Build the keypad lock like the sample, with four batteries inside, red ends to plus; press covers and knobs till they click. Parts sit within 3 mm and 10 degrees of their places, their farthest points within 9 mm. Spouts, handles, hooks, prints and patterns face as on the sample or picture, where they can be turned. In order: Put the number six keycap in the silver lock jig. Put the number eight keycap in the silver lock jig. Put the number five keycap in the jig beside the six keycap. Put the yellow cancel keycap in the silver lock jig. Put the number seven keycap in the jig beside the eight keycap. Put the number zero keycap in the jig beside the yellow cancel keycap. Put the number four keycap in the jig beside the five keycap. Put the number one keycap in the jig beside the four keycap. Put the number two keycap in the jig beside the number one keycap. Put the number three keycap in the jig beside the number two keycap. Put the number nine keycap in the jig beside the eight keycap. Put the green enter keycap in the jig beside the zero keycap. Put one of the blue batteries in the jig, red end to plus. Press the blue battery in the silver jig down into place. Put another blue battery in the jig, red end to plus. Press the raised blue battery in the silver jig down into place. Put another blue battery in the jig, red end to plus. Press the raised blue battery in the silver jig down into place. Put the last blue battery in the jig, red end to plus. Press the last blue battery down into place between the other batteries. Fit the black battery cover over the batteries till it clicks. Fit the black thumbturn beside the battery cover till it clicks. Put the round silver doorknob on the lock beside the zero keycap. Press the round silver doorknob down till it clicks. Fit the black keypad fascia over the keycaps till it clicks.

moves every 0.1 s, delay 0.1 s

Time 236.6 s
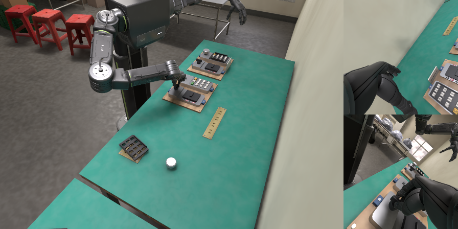C546 R505673474501599511539489591001t512530604i520545606m503544605r492536547l482535543e429624420 L590625564500600500431500572081t513510603i518411604m503410605r489410602l476412586e535614634

hold
Rt500528486i496482491
R499500500500501500500m501487491e500496499
R499500500500502500500
R499501500
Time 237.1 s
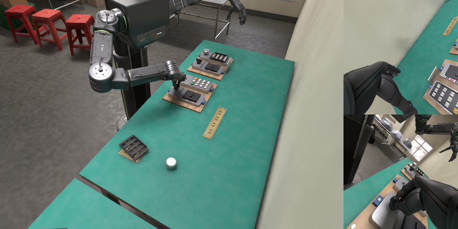C546 R505673474501599511539489591001t511530604i519544605m505546605r492536547l482535543e429624420 L590625564500600500431500572081t513510603i518411604m503410605r489410602l476412586e535614634

R499501500500502500500i496485492m498486492
R499502500
R499503500t507527487i497488494
R499505500
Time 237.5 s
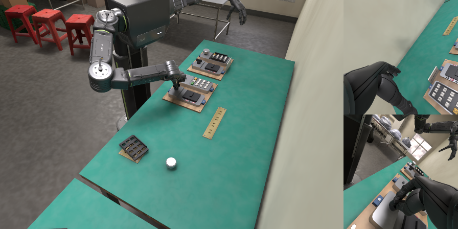C546 R505673474501599511541490591000t506531603i520539604m509548606r492536547l482535543e429623420 L590625564500600500431500572081t513510603i518411604m503410605r489410602l476412586e535614634

R499505500t510527487i497490495m495483490
R498506500t512526488
R499500500
Rt513527487i497492495m496482489
